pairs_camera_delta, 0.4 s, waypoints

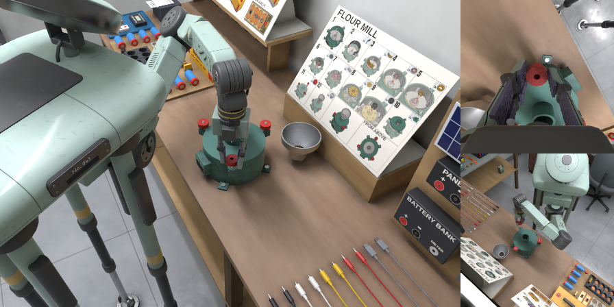R 4 10 965, 0 70 71, -99 -11 12, 32. Base. Camera 1651, 0 -70 -71

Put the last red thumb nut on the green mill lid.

position x=+1 y=-4 z=+9 rotation rx=+0.1 ry=+0.1 rz=+0.0 grip=-32 | base forward=+0 left=+0 turn_left=+0.0
